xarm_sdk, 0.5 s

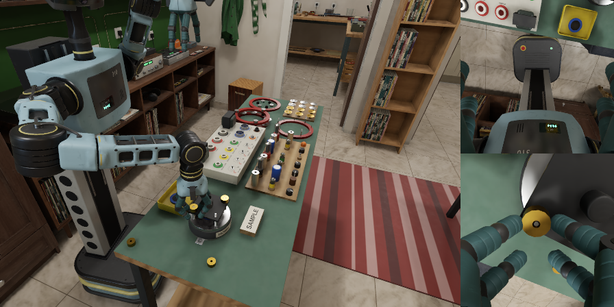R 507 -284 103, 0 0 -100, 94 34 0, 22, tips 18 -19 131, 19 19 131, -19 18 131, -19 -18 131. L 412 0 510, 0 0 -100, 0 -100 0, 112, tips 19 66 131, 19 -66 131, -19 -66 131, -19 66 131. Base. Camera 702 -811 680, -14 82 -56, 98 19 3
right.set_servo_cartesian([507.3, -284.2, 103.3, 180.0, -0.3, 109.8])
right.set_gripper_position(165)
right.move_thumb(18.5, -19.1, 131.3)
right.move_index(18.6, 18.8, 131.3)
right.move_middle(-18.6, 18.0, 131.0)
right.move_ring(-18.6, -17.9, 131.0)
left.set_servo_cartesian([411.9, -0.3, 510.0, -179.8, 0.0, 0.0])
left.set_gripper_position(850)
left.move_thumb(18.6, 66.1, 131.0)
left.move_index(18.6, -66.1, 131.0)
left.move_middle(-18.6, -66.1, 131.0)
left.move_ring(-18.6, 66.1, 131.0)
base.move(0.0, 0.0, 0.0)

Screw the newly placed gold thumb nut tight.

right.set_servo_cartesian([508.3, -283.8, 103.5, 179.8, -0.1, 114.2])
right.set_gripper_position(14)
right.move_thumb(18.5, 2.5, 121.3)
right.move_index(18.6, -12.8, 115.1)
right.move_middle(-18.6, -10.8, 116.9)
right.move_ring(-18.6, 10.9, 116.9)
left.set_servo_cartesian([411.9, -0.2, 510.0, -179.8, 0.0, 0.0])
